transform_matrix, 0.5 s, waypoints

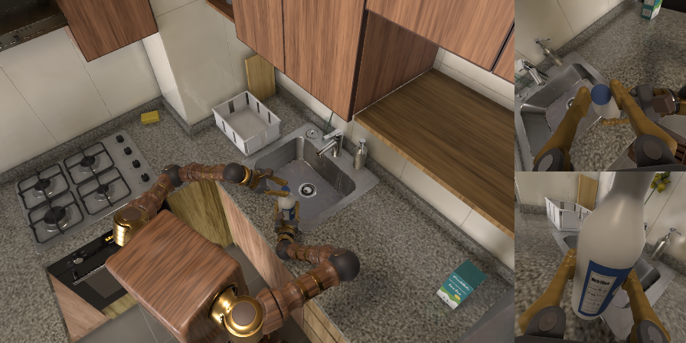R 525 -16 1015, 82 57 -12, 57 -82 -2, 66. L 512 -13 1146, 55 -60 -58, -74 -67 0, 31. Camera -112 -517 2272, 44 44 -78, 62 -78 -9
right matrix: 0.111 0.569 0.815 0.525 0.056 -0.822 0.566 -0.016 0.992 -0.017 -0.123 1.015; gripper: 0.066
left matrix: 0.389 -0.741 0.547 0.512 -0.435 -0.671 -0.601 -0.013 0.812 -0.004 -0.583 1.146; gripper: 0.031

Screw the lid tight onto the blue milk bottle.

right matrix: 0.100 0.566 0.818 0.525 0.072 -0.825 0.561 -0.015 0.992 0.003 -0.123 1.016; gripper: 0.057
left matrix: 0.508 -0.741 0.439 0.518 -0.564 -0.672 -0.480 -0.020 0.650 -0.004 -0.760 1.146; gripper: 0.024
